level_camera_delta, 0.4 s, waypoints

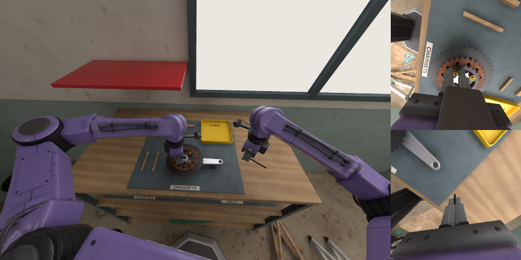R 218 473 300, 0 100 0, 64 0 77, 4. L -74 511 313, 0 100 0, -11 0 99, 15. Base. Head 13 46. Camera 597, 0 72 70, 100 0 0

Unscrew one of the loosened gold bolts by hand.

R500500500500500500496 L500501500501500500485 B500500500 E500500
